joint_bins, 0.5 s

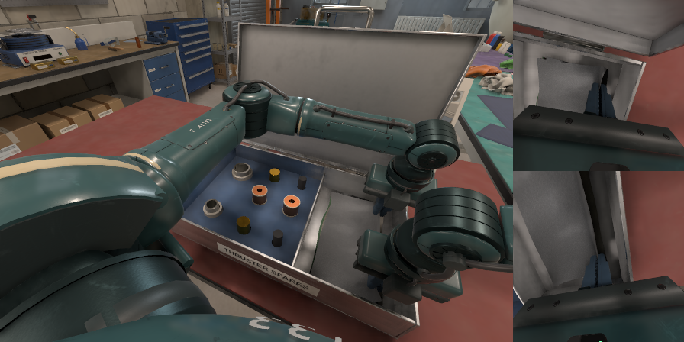R joints 106 14 -107 118 -91 71 -95, 345 10 37, 15 5 -99, 30 -95 0, 2. L joints 90 21 -93 90 78 -87 86, 516 63 37, 20 7 -98, 29 -96 -1, 2. Torso joints 280. Base. Head 43 40. Camera 91 58 418, 56 52 -64, 68 -73 0

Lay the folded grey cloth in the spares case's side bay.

128 128 128 128 128 128 128 67 128 127 128 127 128 128 128 70 128 128 128 128 128 128
